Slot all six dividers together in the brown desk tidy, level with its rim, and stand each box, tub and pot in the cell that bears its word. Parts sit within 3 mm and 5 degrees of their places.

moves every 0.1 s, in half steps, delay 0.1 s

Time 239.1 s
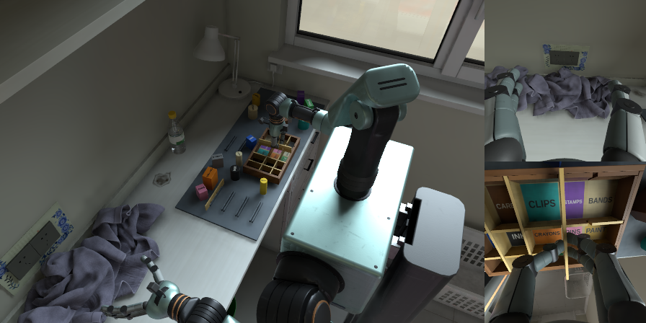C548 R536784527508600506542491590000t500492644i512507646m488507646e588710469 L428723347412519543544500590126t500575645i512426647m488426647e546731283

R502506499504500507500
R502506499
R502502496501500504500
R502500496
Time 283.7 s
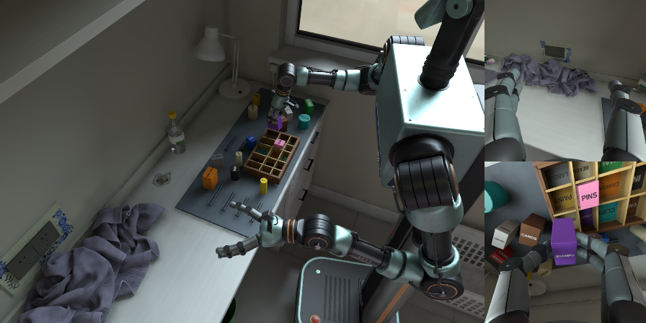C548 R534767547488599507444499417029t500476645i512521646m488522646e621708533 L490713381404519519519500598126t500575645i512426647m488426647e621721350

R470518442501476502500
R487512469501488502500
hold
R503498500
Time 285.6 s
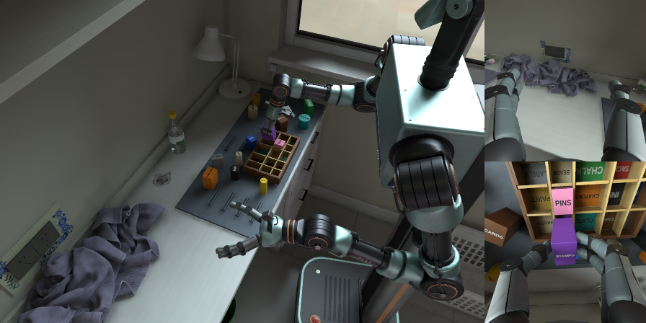C548 R528770537486599506457499410029t500476645i512521646m488522646e615717521 L490713381404519519520500598126t500575645i512426647m488426647e621721350

R506496498507500518500
R510496497509502524500
R509496495509502524500
R505496496504500515500
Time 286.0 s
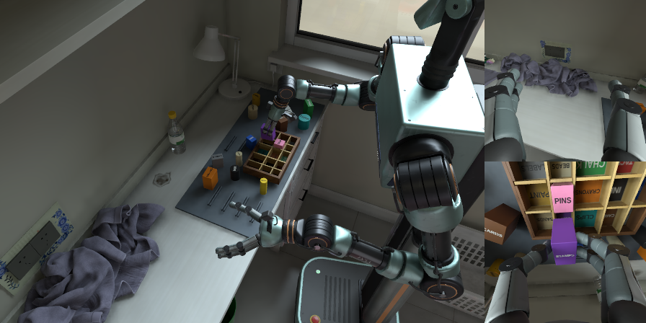C548 R529770537476597510457499410029t500476645i512521646m488522646e622716522 L490713381404519519520500598126t500575645i512426647m488426647e621720350

hold
hold
hold
hold
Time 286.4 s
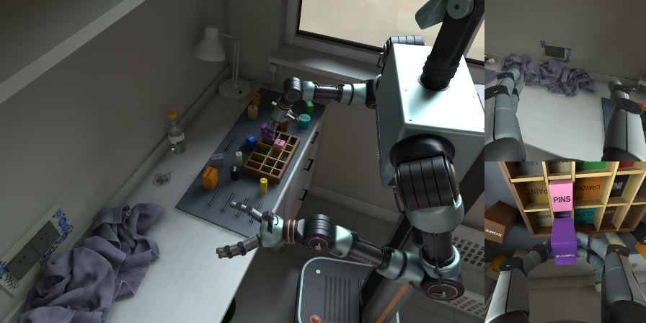C548 R529770537470595512457498410029t500476645i512521646m488522646e625715522 L490713381404519519520500598126t500575645i512426647m488426647e621721350

hold
hold
R503514497
R503530497
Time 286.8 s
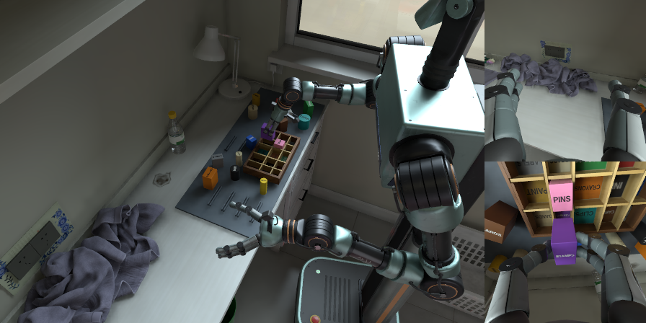C548 R529770537470595512457498410029t500476645i512521646m488522646e625715522 L490713381404519519520500598126t500575645i512426647m488426647e621721350

R503536497
R502530499
R502536499
R502540499
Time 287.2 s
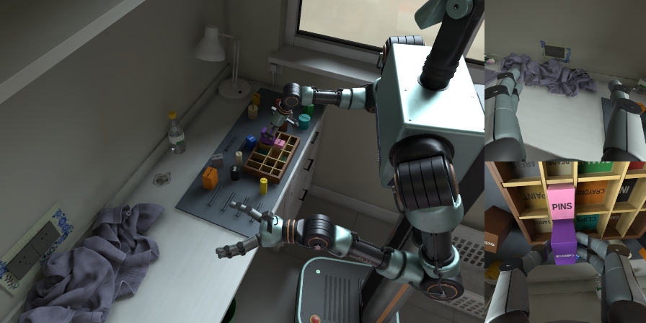C548 R529777536471595511457498410029t500476645i512521646m488522646e625717519 L490713381404519519520500598126t500575645i512426647m488426647e621721350

R502538499
R502526499
R502514499
hold
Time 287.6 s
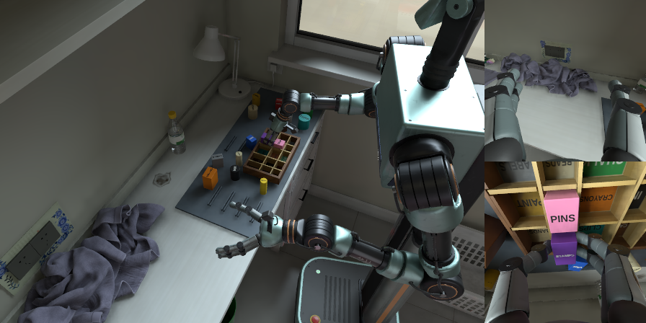C548 R529785537470595512457498410029t500476645i512521646m488522646e624719515 L490713381404519519519500598126t500575645i512426647m488426647e621721350

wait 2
Rt500509497i500494499m500494499
R502500499t500503499i500498500m500498500
R502498499t500499500i500501500m500501500
Rt500498500i500502500m500502500
R502498499t500497500i500503500m500503500
R502492499t500496500i500504500m500504500
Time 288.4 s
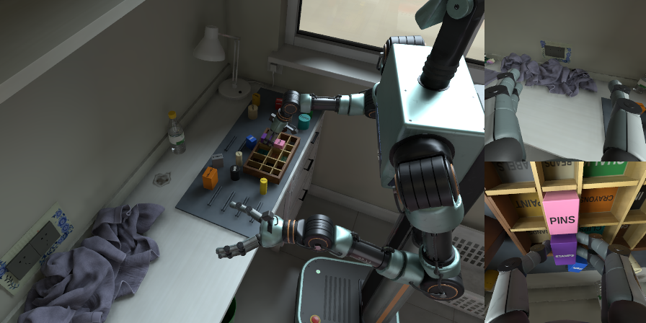C548 R529785536470595512457498410032t500474645i512523647m488523647e624719515 L490713381404519519520500598126t500575645i512426647m488426647e621721350

R502472499t500491500i500510500m500510500
R499452498500502500500t500493500
R481448503496512493500i500507500
R461456506493524482500
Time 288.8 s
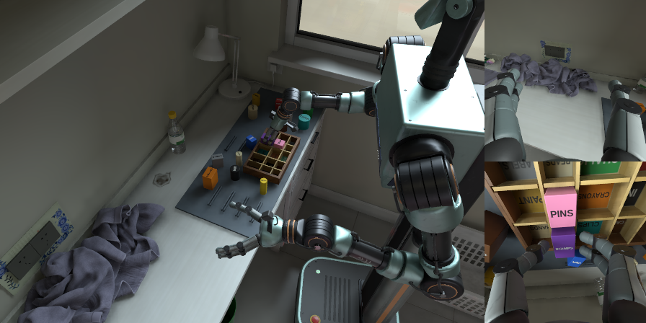C548 R529780536470595512456498410047t500466645i512531647m488531647e624718517 L490713381404519519519500598126t500575645i512426647m488426647e621721350

R442474509488534476500
R430490509484540472500
R428502511480542473500
R434506508481540477500
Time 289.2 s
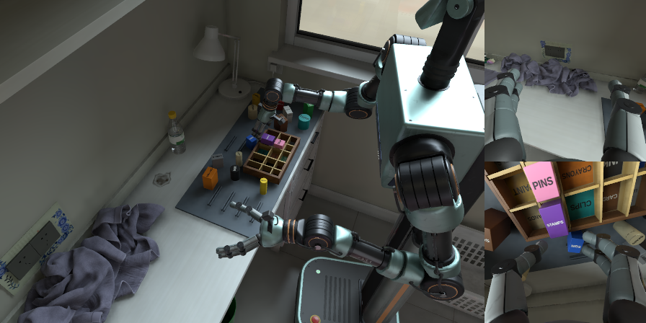C548 R519774539488599508437499422052t500465645i512534647m488533647e603719515 L490713381404519519519500598126t500575645i512426647m488426647e621721350

R458520506488524486500
R481530503
R499522498
R502506499
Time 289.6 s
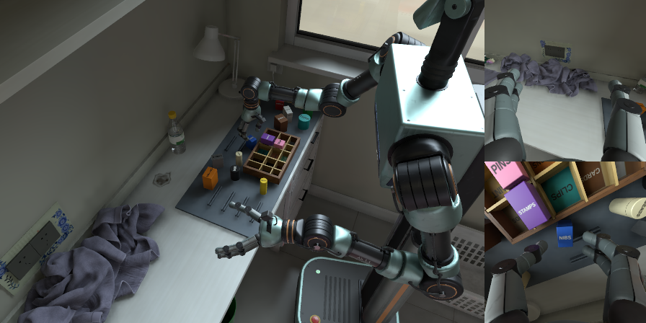C548 R509779540500600500424500435052t500465645i512534647m488534647e583714513 L490713381404519519519500598126t500575645i512426647m488426647e622720350

hold
hold
hold
hold
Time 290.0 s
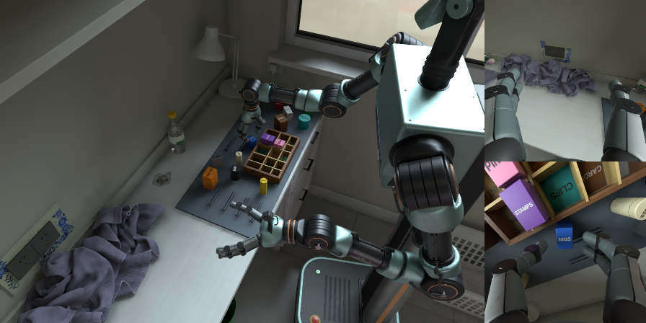C548 R509780540500600500424500435052t500465645i512534647m488534647e583714512 L490713381404519519519500598126t500575645i512426647m488426647e622720350

R503514500500502500500t500505500i500495500m500495500
R504530499
R504536499t500505500i500495500m500495500
R502532499t500505500i500495500m500495500
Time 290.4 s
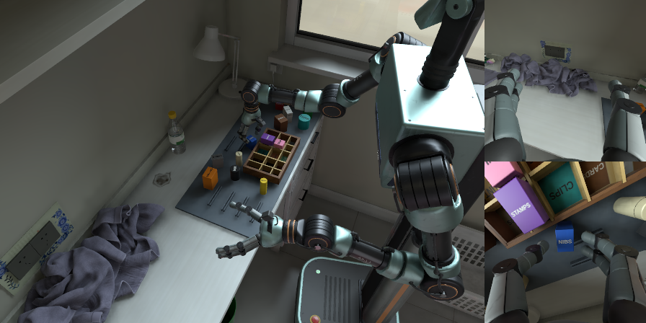C548 R509783540500600500424500436046t500468645i512531647m488531647e582714512 L490713381404519519519500598126t500575645i512426647m488426647e622720350

R502518499t500505500i500495500m500495500
Rt500505500i500495500m500495500
Rt500505500i500495500m500495500
Rt500505500i500495500m500495500
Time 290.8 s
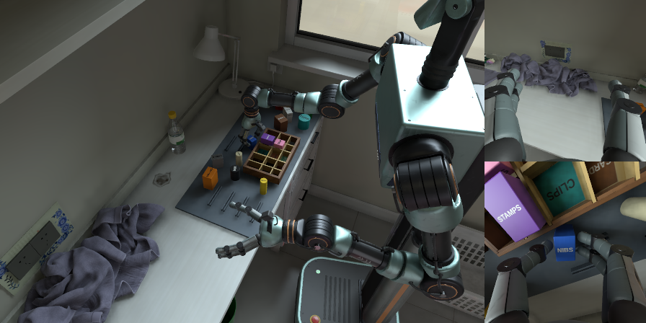C548 R509788540500600500424500435035t500474645i512525647m488525647e582714511 L490713381404519519520500598126t500575645i512426647m488426647e622720350

Rt500505500i500495500m500495500
R502494499t500505500i500495500m500495500
R502478499t500501500i500498500m500498500
R502458499t500504499i500497499m500497499
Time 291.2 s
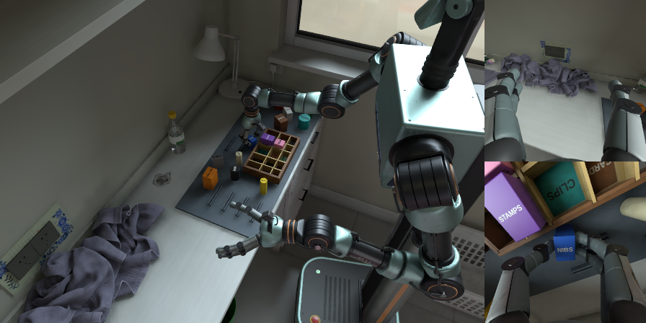C548 R509788540500600500424500435026t500478646i512521647m488521647e582714511 L490713381404519519520500598126t500575645i512426647m488426647e622720350

R502436499t500508497i500494498m500494498
R502422496500498500500t500512496i500492497m500492497
R507424481500492500500
R515436459500484500500t500512496i500491497m500491497
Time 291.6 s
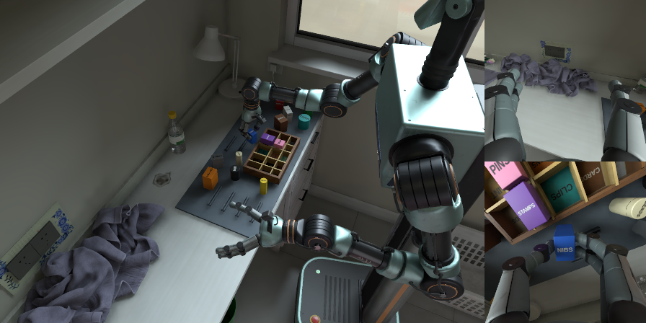C548 R509776539500600500424500435024t500479645i512520647m488520647e584714513 L490713381404519519520500598126t500575645i512426647m488426647e622720350

R526466431500478500500t500511496
R532494411500474500500
R536514400499472498500
R534518401500472500500
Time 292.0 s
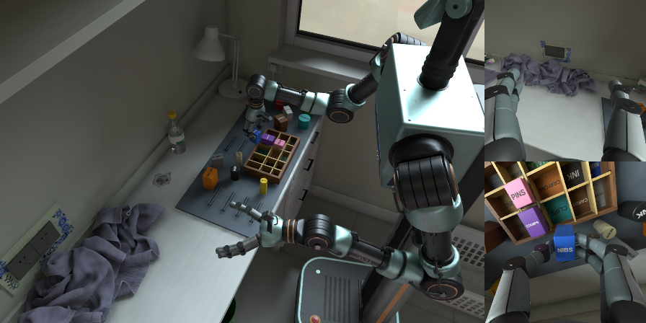C548 R513768527499600500434500425023t500480645i512520647m488520646e591719508 L490713381404519519519500598126t500575645i512426647m488426647e622720350

R536520400500474500500
R535520405498474501500
R528522422498478501500
R521520444500484500500
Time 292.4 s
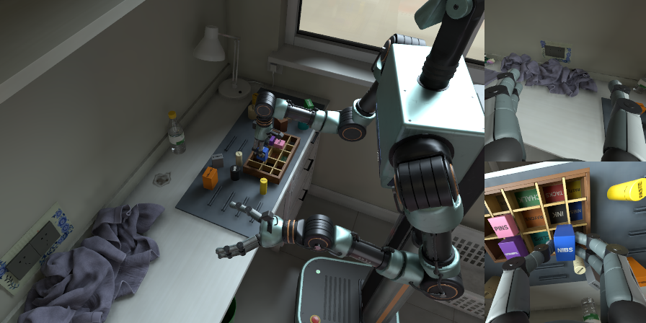C548 R520773506499600500450499413023t500480645i512520647m488520646e598725491 L490713381404519519519500598126t500575645i512426647m488426647e622720350

R513512468499492498500
R504504489
hold
R501498502
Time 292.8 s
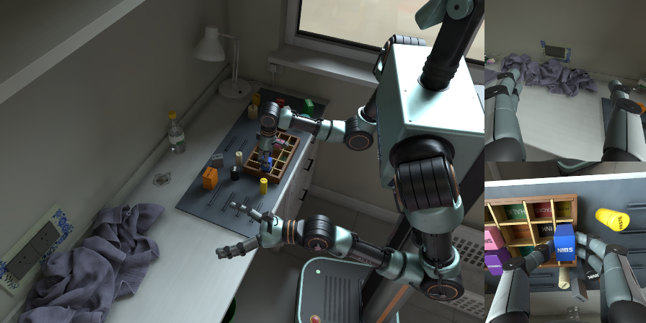C548 R523776498499600499457499410023t500480645i512520647m488520646e601726483 L490713381404519519519500598126t500575645i512426647m488426647e621721350

hold
hold
hold
hold
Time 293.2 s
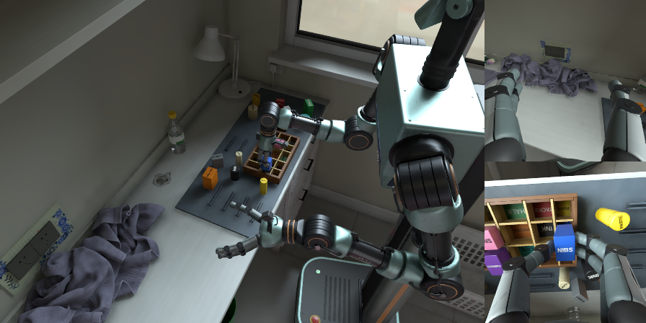C548 R523776498499600499457499410023t500480645i512520647m488520646e601726484 L490713381404519519519500598126t500575645i512426647m488426647e622720350

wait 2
R503504500
R503510500
R503514500500502500500
R501518502
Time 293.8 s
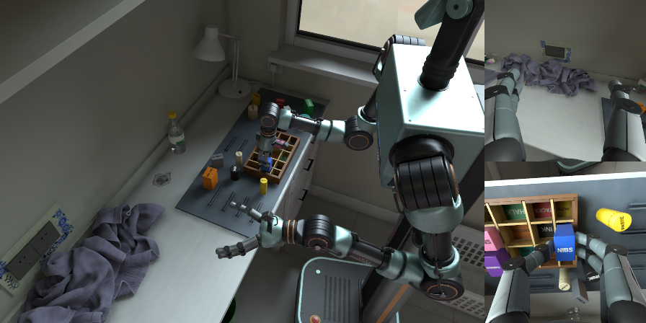C548 R523777498499600499457499410023t500480645i512520647m488520646e601726484 L490713381404519519520500598126t500575645i512426647m488426647e621720350

R501530502
R503538500
R502534499
R502524499
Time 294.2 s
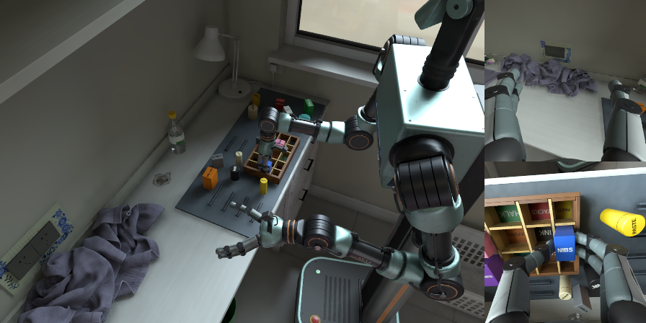C548 R523783499500600499456499410023t500480645i512520647m488520646e601726484 L490713381404519519520500598126t500575645i512426647m488426647e621720350

R502510499
hold
hold
hold
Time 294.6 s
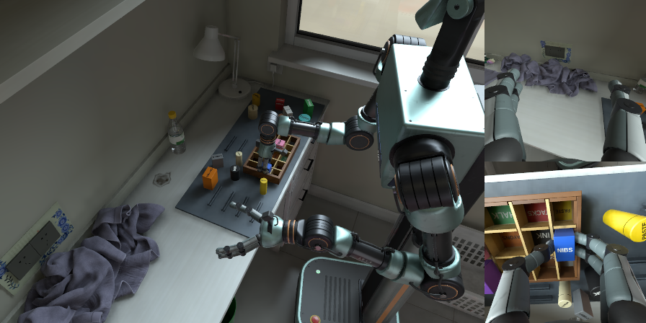C548 R523786498499600499456499410023t500479645i512519646m488519646e601726484 L490713381404519519520500598126t500575645i512426647m488426647e621720350

Rt500509497i500494498m500494498
R503500500t500503499i500498499m500498499
Rt500499500i500501500m500501500
R503498500t500498500i500502500m500502500
Rt500497500i500503500m500503500
R502492499t500496500i500504500m500504500
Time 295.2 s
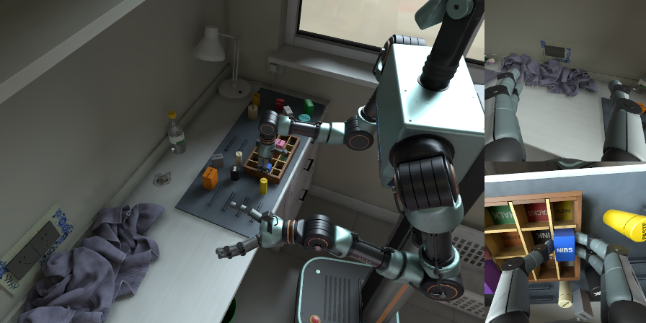C548 R523786499499600499456499410026t500478645i512521646m488521646e601726484 L490713381404519519520500598126t500575645i512426647m488426647e621721350

R502470499t500488500i500513500m500513500
R497448500500502500500t500485500i500517500m500517500
R480446498500522500500i500514500m500513500
R458456496502544499500t500493500
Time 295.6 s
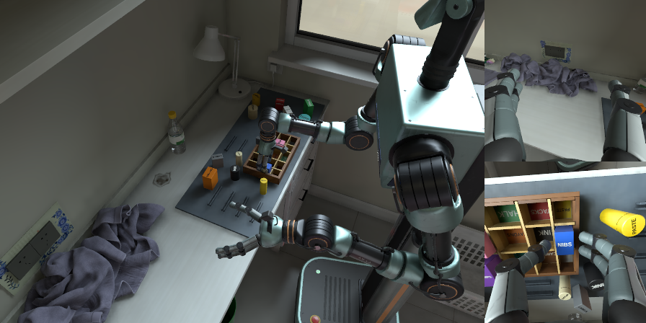C548 R523781498499600499455499410047t500467646i512531646m488531646e601726484 L490713381404519519519500598126t500575645i512426647m488426647e621720350

R441472495502560499500i500503500
R433486491500566500500
R430494494500570500500
R431496492501572502500
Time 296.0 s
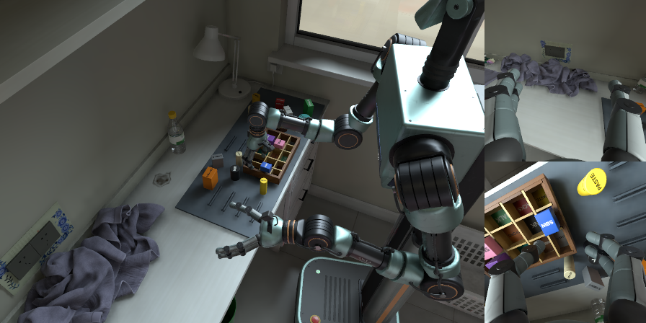C548 R511775498500600500425500434061t500461646i512539646m488538646e589723483 L490713381404519519519500598126t500575645i512426647m488426647e621721350

R432496494501572502500
R435500494500566500500
R448516494500550500500
R466532497501528502500
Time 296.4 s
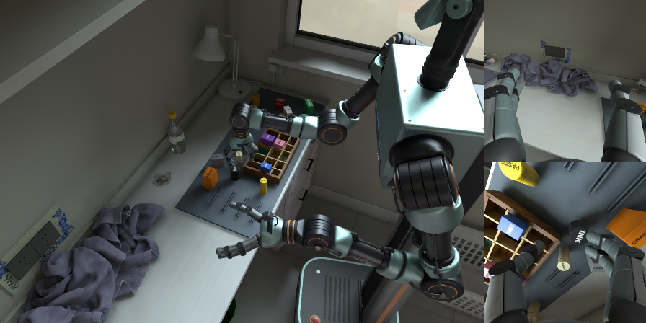C548 R497774496500600500402500479061t500461646i512539646m488538646e575717483 L490713381404519519519500598126t500575645i512426647m488426647e622720350

R486524499500512503500
hold
R503498500
hold
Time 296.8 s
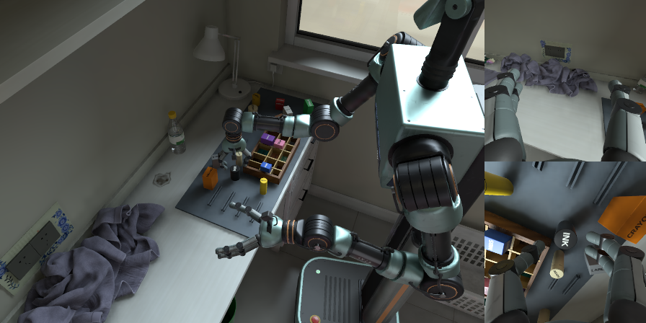C548 R492779496500600500400500493061t500461646i512539646m488538646e570714483 L490713381404519519519500598126t500575645i512426647m488426647e622720350

R503502500t500504500i500496500m500496500
R501516502t500505500i500495500m500495500
R501530502500498500500t500505500
R501534502t500505500i500495500m500495500
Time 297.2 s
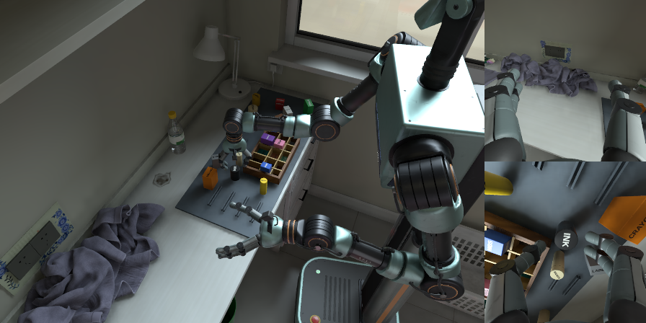C548 R492781496500600500400500493056t500463646i512536646m488536646e570714483 L490713381404519519520500598126t500575645i512426647m488426647e622720350

R503530500t500505500i500495500m500495500
R503518500500500500500t500505500i500495500
Rt500505500i500495500m500495500
Rt500506500i500495500m500495500
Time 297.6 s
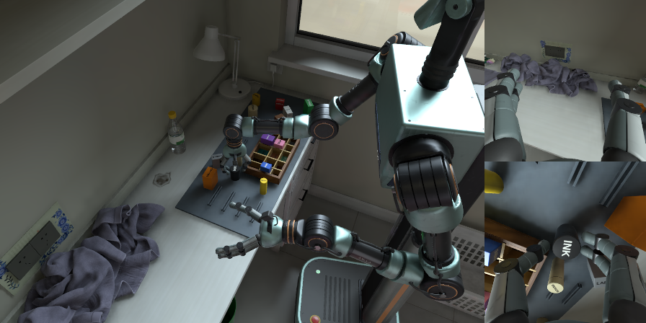C548 R492787496500600500400500492045t500469646i512531646m488530646e569713484 L490713381404519519520500598126t500575645i512426647m488426647e622720350

Rt500506500i500495500
Rt500506500i500495500m500495500
R502496499t500503500i500495500m500496500
R502482499t500502499i500499500m500499500
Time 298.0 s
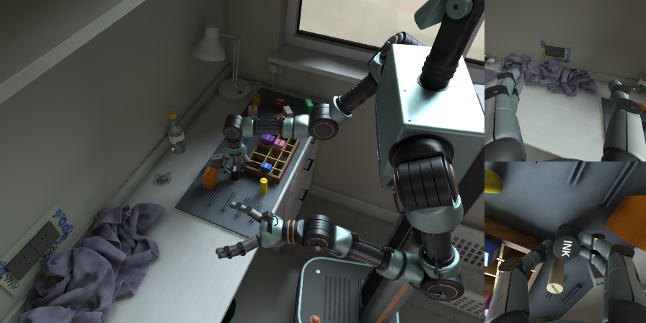C548 R492787496500600500400500492035t500475646i512526647m488526646e569713484 L490713381404519519520500598126t500575645i512426647m488426647e622720350

R503462500t500506498i500497499m500497499
R510440502500502500500t500511496i500494498m500494498
R521428506500508500500t500512496i500491498m500492498
R547436516500520500500
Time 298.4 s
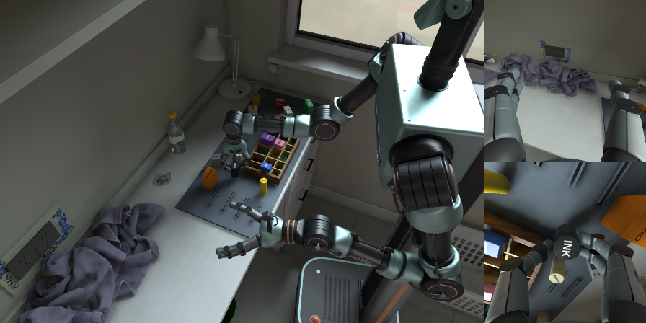C548 R492780496500600500400500492033t500476645i512526647m488525646e571714484 L490713381404519519520500598126t500575645i512426647m488426647e622720350

R575452524500532500500i500491498m500492498
R591468531500538500500
R595476533500540500500
R596486534500540500500
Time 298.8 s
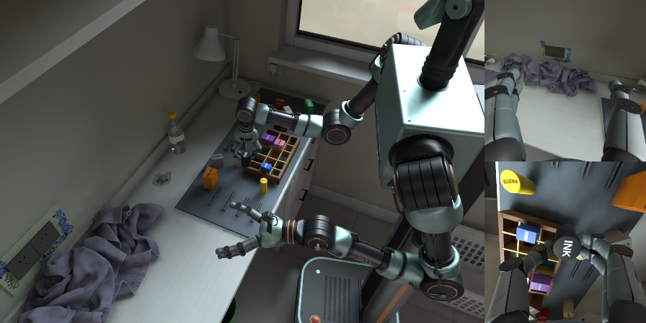C548 R505770500499600501401499512032t500476645i512526647m488525646e583721485 L490713381404519519520500598126t500575645i512426647m488426647e622720350

R591494531500538500500
R576502525500530500500
R558508519500522500500
R532506510
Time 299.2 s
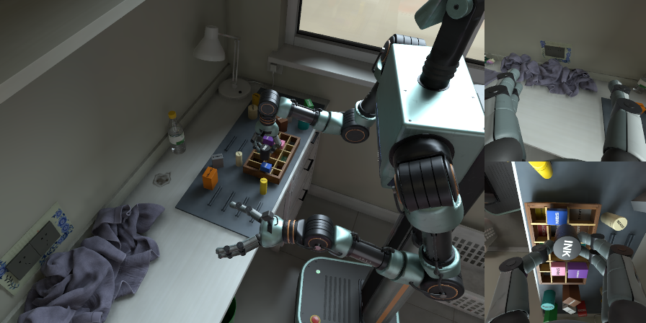C548 R524768507499600501408499538032t500476645i512526647m488525646e601725492 L490713381404519519520500598126t500575645i512426647m488426647e622720350

R513502503499504498500
hold
hold
hold
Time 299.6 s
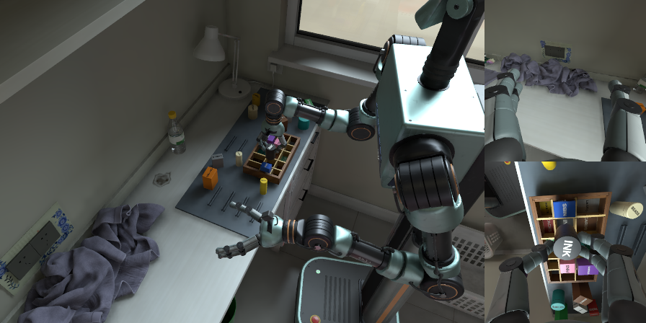C548 R528769508499600500410499543032t500476645i512526647m488525646e605726495 L490713381404519519520500598126t500575645i512426647m488426647e621721350

hold
hold
R504508499503500503500
R506522498
R506532498
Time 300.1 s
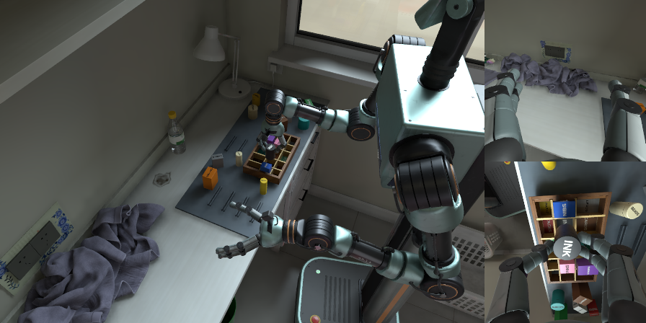C548 R528770508499600501410498543032t500476645i512526647m488525646e606726494 L490713381404519519520500598126t500575645i512426647m488426647e621720350

R503534500503500500500
R501530502
R502524499
R502530499
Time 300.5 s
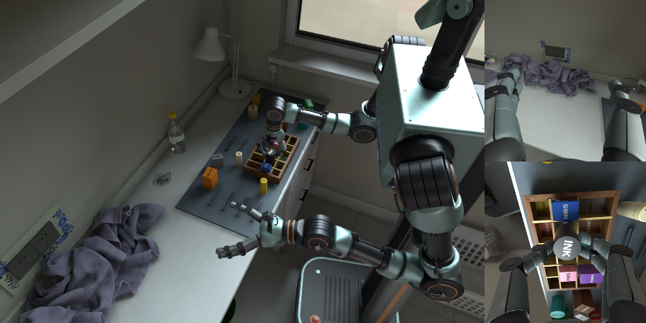C548 R528777508498600502410497543032t500476645i512526647m488525646e607726492 L490713381404519519520500598126t500575645i512426647m488426647e621721350

R502536499
R503532500
R503522500
R500510500
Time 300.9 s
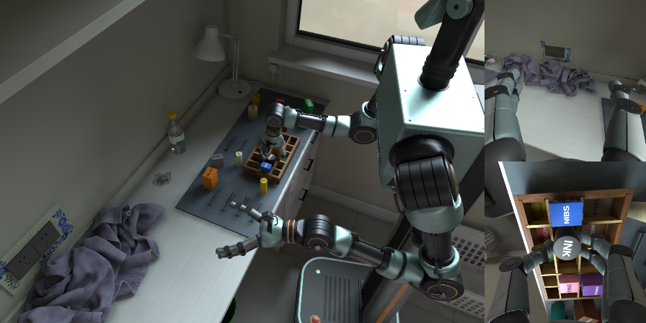C548 R529784508498600502410497543032t500476645i512526647m488525646e608726491 L490713381404519519519500598126t500575645i512426647m488426647e621720350

hold
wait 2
Rt500508498i500493498m500494498
R502500499t500503500i500498500m500498500
R502498499t500499500i500501500m500501500
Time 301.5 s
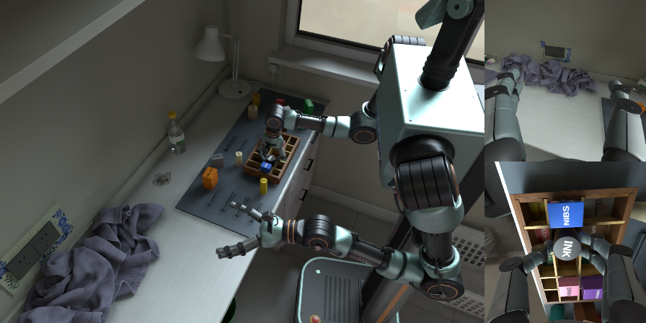C548 R528785508498600503410497543033t500476645i512526647m488525646e607726491 L490713381404519519520500598126t500575645i512426647m488426647e621721350

Rt500498500i500502500m500502500
R502496499t500497500i500503500m500503500
R502492499t500496500i500504500m500504500
R502470499t500487500i500511500m500512500
R503448500m500510500
R503440500m500508500
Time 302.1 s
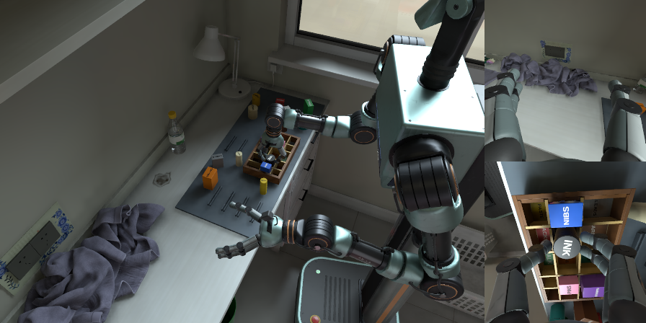C548 R528783508498600502410497543044t500470646i512531647m488531647e607726491 L490713381404519519519500598126t500575645i512426647m488426647e621721350

R503444500t500496500
R500466500
R500486500
hold
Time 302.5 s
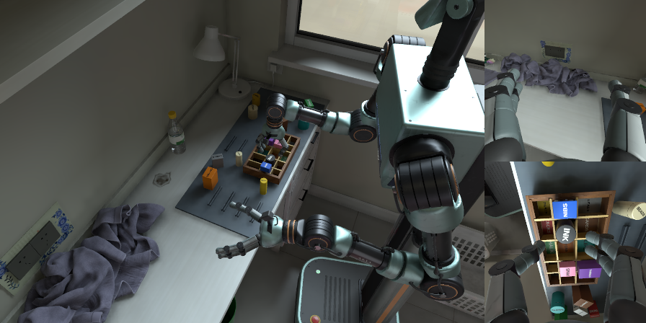C548 R528772508498600503410497543060t500461645i512538647m488538647e607726493 L490713381404519519520500598126t500575645i512426647m488426647e621721350

hold
B501496500
B504486500
B507471500
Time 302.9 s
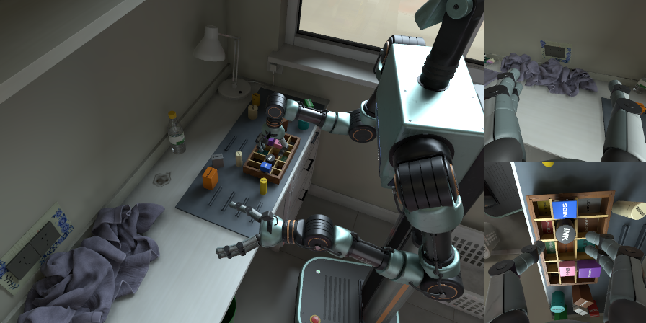C548 R528772508498600503410497543061t500461646i512538647m488538647e607726493 L490713381404519519520500598126t500575645i512426647m488426647e621721350

B510457501
B513447501
B514444501
B514445501
